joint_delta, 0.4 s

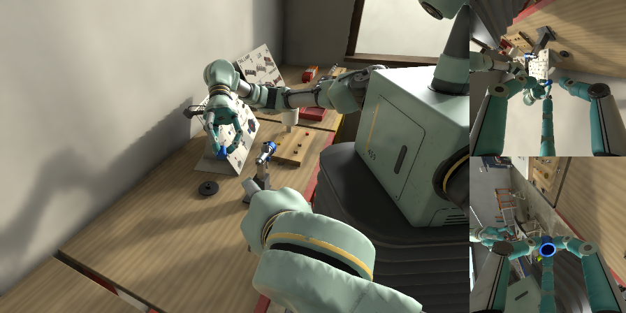R joints 57 47 -33 111 -97 94 -28, 452 -119 279, 0 84 -54, -55 -45 -71, 20, tips 0 -19 146, 15 9 146, -16 9 146. L joints 110 70 -97 128 -59 55 96, 371 135 322, 5 -83 -55, 45 51 -73, 40, tips 0 28 147, 24 -14 146, -24 -14 147. Torso joints 400. Base. Camera 412 449 644, 1 -82 -57, -100 3 -6

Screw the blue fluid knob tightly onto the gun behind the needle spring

R372384642687508292640485t500508497i487494494m512494494 L325445557506854258633500t500500500i500500500m500500500 B500500500
